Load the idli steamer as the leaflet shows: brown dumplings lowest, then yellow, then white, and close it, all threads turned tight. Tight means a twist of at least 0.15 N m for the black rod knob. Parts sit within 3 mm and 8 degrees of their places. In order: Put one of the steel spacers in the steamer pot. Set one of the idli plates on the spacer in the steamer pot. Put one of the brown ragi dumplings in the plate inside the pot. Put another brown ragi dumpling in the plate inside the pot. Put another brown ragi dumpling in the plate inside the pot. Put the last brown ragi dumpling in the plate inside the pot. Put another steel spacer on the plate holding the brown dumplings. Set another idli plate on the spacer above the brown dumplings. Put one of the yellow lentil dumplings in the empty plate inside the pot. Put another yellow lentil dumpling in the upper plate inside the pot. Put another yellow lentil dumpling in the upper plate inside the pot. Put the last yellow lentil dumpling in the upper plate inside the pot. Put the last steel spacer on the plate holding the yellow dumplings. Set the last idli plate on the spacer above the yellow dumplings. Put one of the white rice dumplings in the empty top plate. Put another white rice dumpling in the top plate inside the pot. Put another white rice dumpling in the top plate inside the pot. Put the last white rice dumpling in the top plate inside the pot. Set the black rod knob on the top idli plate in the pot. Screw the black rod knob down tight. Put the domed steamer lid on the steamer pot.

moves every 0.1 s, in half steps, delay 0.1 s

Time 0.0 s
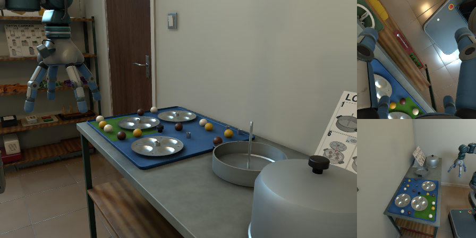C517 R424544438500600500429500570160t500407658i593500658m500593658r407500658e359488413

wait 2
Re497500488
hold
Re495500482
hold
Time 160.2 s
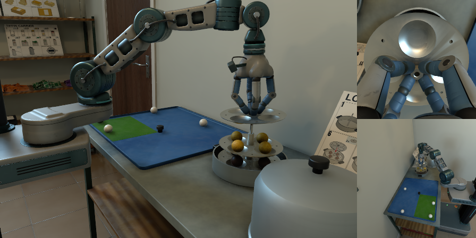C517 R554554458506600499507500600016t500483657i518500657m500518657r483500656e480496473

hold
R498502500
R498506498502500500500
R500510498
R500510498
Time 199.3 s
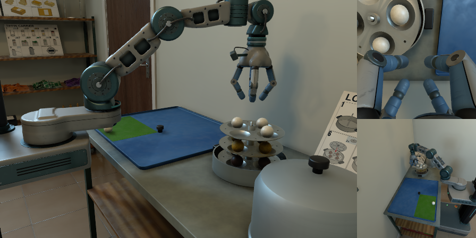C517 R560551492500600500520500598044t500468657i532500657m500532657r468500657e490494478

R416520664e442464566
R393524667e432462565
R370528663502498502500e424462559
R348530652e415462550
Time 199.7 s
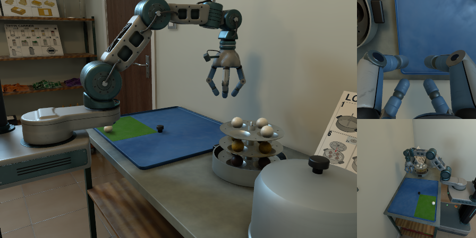C517 R540556527500600500520500598044t500468657i532500657m500532657r468500657e478487493

R328532635e410462540
R313536614e408464528
R305538589e409468516
R302540561e414472504
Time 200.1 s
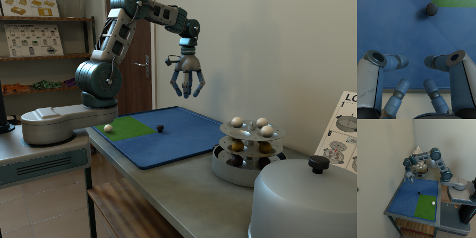C517 R503563554500600500519500598044t500468657i532500657m500532657r468500657e459479502

R306542535e419476491
R314542508e429480483
R329542487e438482476
R348540470498498502500e450486471
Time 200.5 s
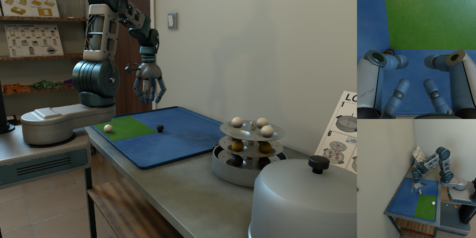C517 R463572560500600501519499598044t500468657i532500657m500532657r468500657e441473501

R367538459e460490471
R389534451e468492468
R409530450500500502500e476494469
R427526451e484496473
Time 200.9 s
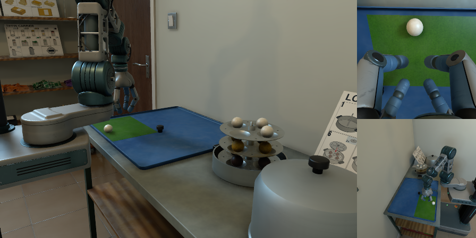C517 R436580550500600500518500598044t500468657i532500657m500532657r468500657e431471494

R445522457
R462516466
R476512475
R487506485
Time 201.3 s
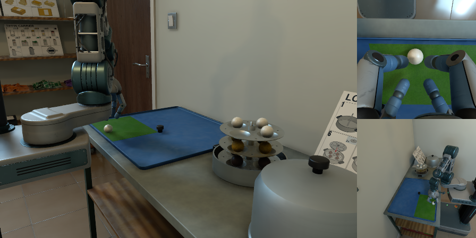C517 R425584542500600500518500598044t500468657i532500657m500532657r468500657e428470489

hold
R500500500
hold
hold
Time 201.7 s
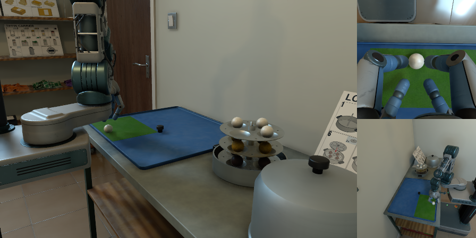C517 R424585541500600500518500598044t500468657i532500657m500532657r468500657e428470488

R500516498
R500534498500498498500e508504532
R500546500e511506543
R502544500e509508544
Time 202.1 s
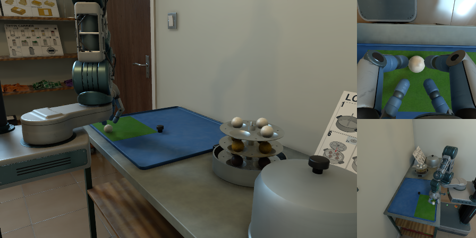C517 R424590541501600500517500598044t500468657i532500657m500532657r468500657e429470492

R500536500e504508534
R500526500
R500514500
hold
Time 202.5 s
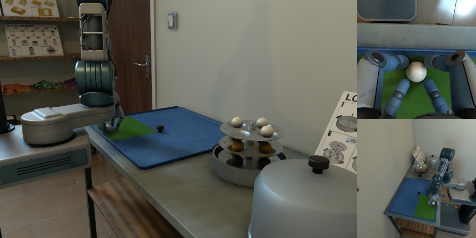C517 R425597541501600500517500598044t500468657i532500657m500532657r468500657e430472500

hold
Rt500504500i496500500m500495500r505500500
hold
Rt500504500i496500500m500495500r505500500
Rt500504500i496500500m500495500r505500500
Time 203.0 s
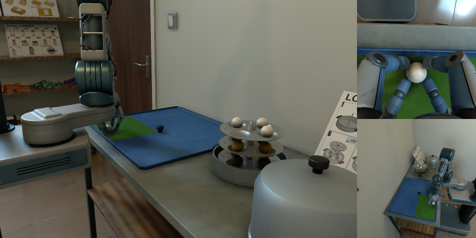C517 R424597541501600500517500598037t500472657i529500657m500528657r472500658e430472500

Rt500504500i496500500m500495500r505500500
Rt500504500i496500500m500495500r505500500
Rt500501499i498500499m500497498r503500498
Rt500503498i494500497m500493496r507500496
hold
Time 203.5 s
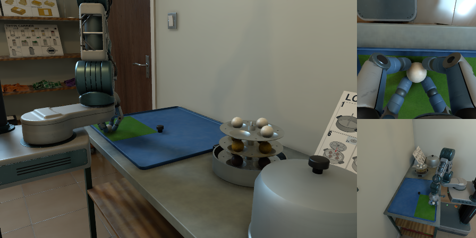C517 R425597541501600500517500598032t500474657i527500658m500525658r475500658e430472500

Rm500494498r506500498
R502496498i495500498
R511482491
R527468480e527494446
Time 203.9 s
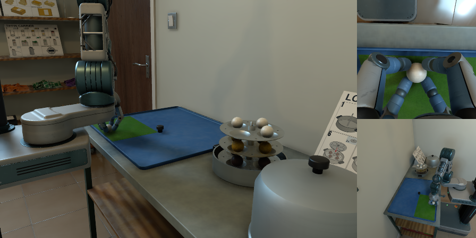C517 R425596541501600500517500598031t500474657i526500657m500525657r476500657e430472500

R550462461e543494421
R569462445e548496409
R580464437e546496403
R582466435498498502500e538498405
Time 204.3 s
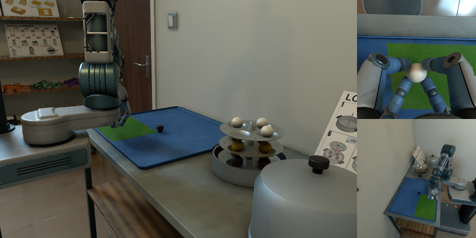C517 R436588532501600500517499598031t500475656i526500657m500524657r476500657e437471485

R584468432e528500410
R586470434e519500417
R586470434e511498425
R586470434
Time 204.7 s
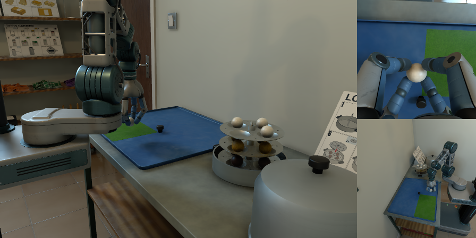C517 R454582518500600500516500599030t500475656i525500657m500524657r476500657e444471465

R584472434
R584472434
R586472434500498500500
R586472432
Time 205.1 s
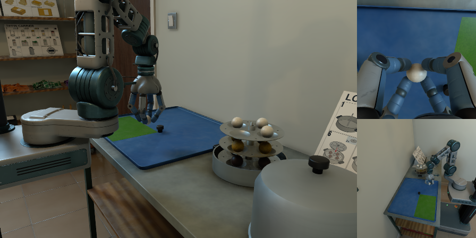C517 R472575504499600500516500599030t500475656i525500657m500524657r476500657e444470453

R584472432
R584472434
R586472434
R586472434
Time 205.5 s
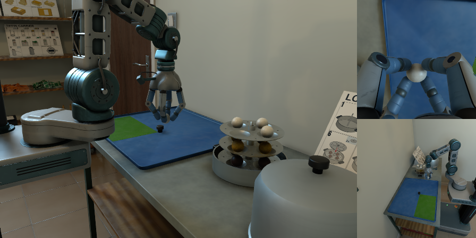C517 R490569490499600500515500599030t500475656i525500657m500524657r476500657e444470446

R584472434498498498500
R584472434
R586472434
R586472434i496499499r505499498
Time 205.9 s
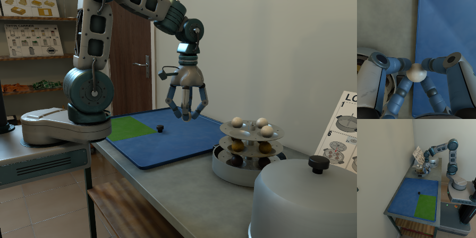C517 R508563476499600500514500599030t500475656i525500657m500524657r476500657e449471444

R584472434i496499499r505499498
R584474434500500498500i496499499r505499498
R586476434r505499498
R584478434500500500500i496499498r505499498
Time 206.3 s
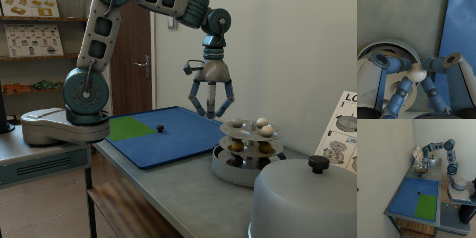C517 R526558462499600500514500599030t500475656i525500657m500524657r476500657e458474443

R574484443i496499498r505499498e555526484
R561490452i496499498r505499498
R544498465i496499499r505499498
R531504478
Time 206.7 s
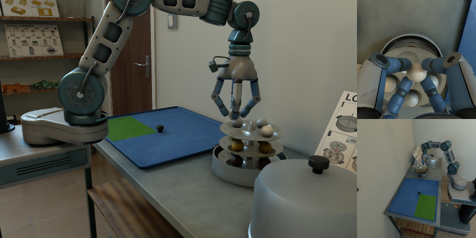C517 R541554450499600500514500599030t500475656i525500657m500524657r476500657e470479440

R517504489500498498500
hold
Ri496499498r504499498
Ri496499498m501495498r504499498
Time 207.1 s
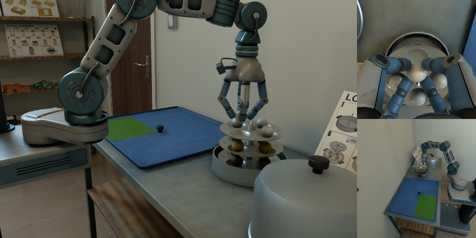C517 R544555448499600500513500599030t500475656i525500657m500524657r476500657e473481440

Ri496499498m501495498r504499498
R500508502i496499498m501495498r504499498
R498524502498500498500i496499499m501495498r505499499
R498536502i496499499r505499499
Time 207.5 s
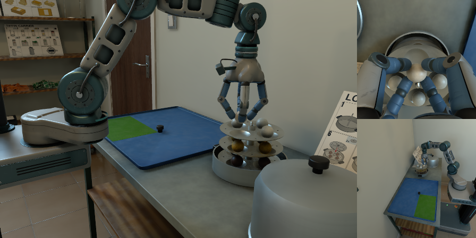C517 R544556449499600500513500599030t500475656i525500657m500524657r476500657e473481440

R500540502i496499499r505499499
R500536502i496499498m501495498r505499498
R500530500i496499498m501495498r504499498
R500516500i496499498m501495498r504499498
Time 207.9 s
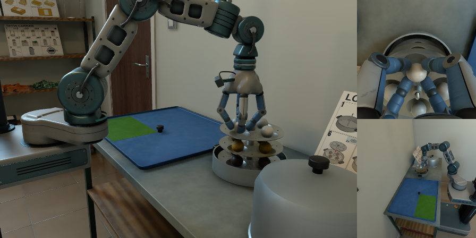C517 R544564449500600499513501599030t500475656i525500657m500524657r476500657e474481440

R500506500i496499499m501495498r504499498
Ri496499499r504499498
Ri496499499r505499498
Ri496499498r504499498
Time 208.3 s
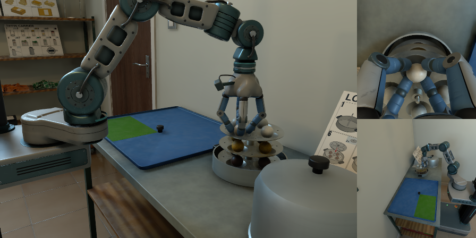C517 R544566449500600499513501599030t500475656i525500657m500524657r476500657e475482440

Rt500501500i497499499m501497499r503499499
Ri499500500m500499500r501500500
Rt500499500i501500500m500501500r499500500
Rt500497500i503500500m500503500r497500500
Rt500495500i504500500m500504500r496500500
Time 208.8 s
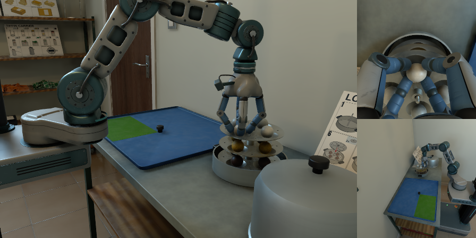C517 R544566449500600499513501599031t500474657i526500657m500525658r476500657e475482440

hold
Rt500498500i503500500m500504500r495500500
Rt500499500i502500500m500503500
R500496500i502500500m500503500
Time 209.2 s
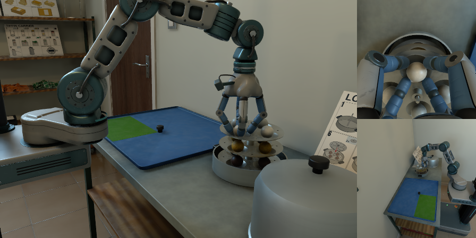C517 R544566449500600499513501599040t500470657i529500657m500529658r472500657e475482440

R496478504t500499501
R491458513
R473458540
R454476569
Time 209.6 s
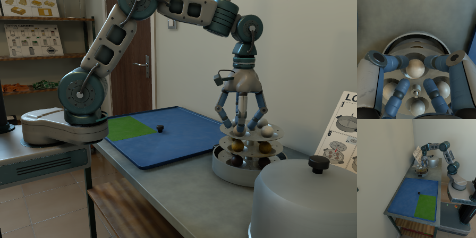C517 R543561450500600499513501599043t500469657i531500657m500531658r469500657e473481441

R442496588500500500500
R438508594
R438516592
R438520592
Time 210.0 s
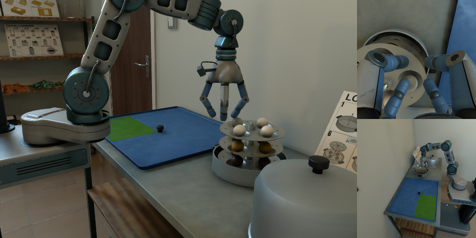C517 R532559466501600499513501599044t500469658i531500657m500531658r469500657e465476446

R438522592
R440524590502498500500
R440526590e488500527
R438526590
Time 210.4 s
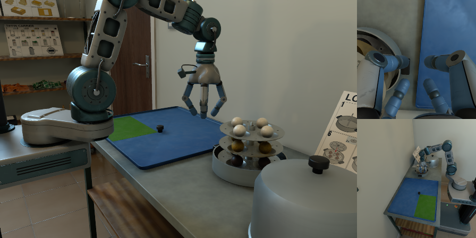C517 R519564486501600499513501599044t500469658i531500657m500531658r469500657e459474453

R438526590
R440526592
R440526592
R438526590
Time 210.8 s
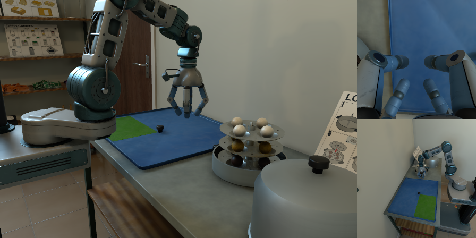C517 R506570505501600500513500599044t500469658i531500657m500531658r469500657e457474460

R438528590502498502500
R440528590
R442530588
R441530586
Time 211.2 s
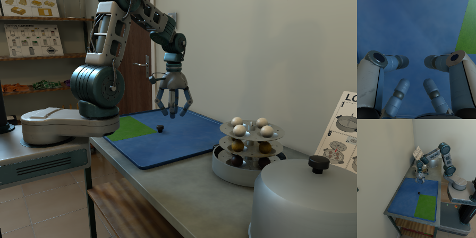C517 R493575524500600500512500599044t500469658i531500657m500531658r469500657e457475472

R449530575
R458528563
R471524546
R480522529
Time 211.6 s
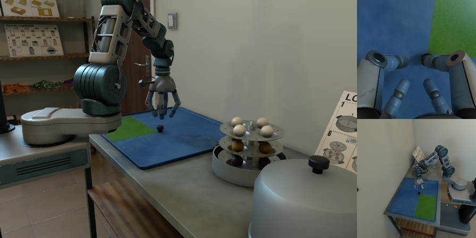C517 R482582540500600500512500599044t500469658i531500657m500531658r469500657e456478485

R491514513
hold
hold
hold
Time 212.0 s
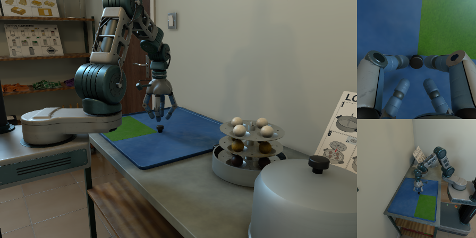C517 R479585544500600500512500599044t500469658i531500657m500531658r469500657e455479489

hold
R500516500500498500500
R500534500498498500500
R500546500
